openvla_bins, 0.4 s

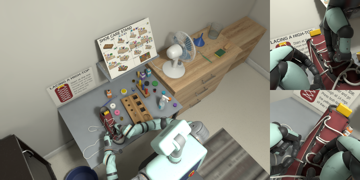R -141 302 1483, -27 61 74, -48 -76 45, 6, tips 14 26 91, 15 53 92, 5 36 62. L -178 320 1490, 15 -28 95, 48 86 17, 0, tips 15 -31 91, 16 -44 92, 5 -38 54. Base. Camera 1505, 3 -55 -83

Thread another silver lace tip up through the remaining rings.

126 129 132 149 118 130 20 128 128 128 128 128 128 128 128 128 134 125 129 125 133 129 0 128 128 128 128 128 128 128 128 128 128 128 128
